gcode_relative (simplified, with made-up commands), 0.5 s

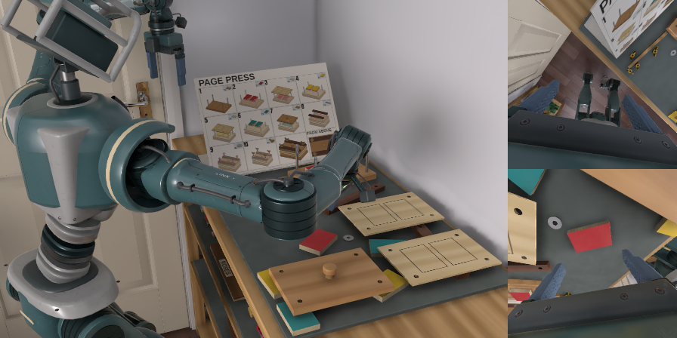R 368 -383 84, -4 37 -93, -99 -12 0, 100. L 388 150 310, 0 0 -100, 0 -100 0, 110. Base. Camera -485 -1026 708, 64 63 -43, 69 -72 -4

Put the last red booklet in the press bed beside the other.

T1 G91 G1 X-2.2 Y-2.2 Z-10.9 A0.4 B0.0 C0.5 S100.1
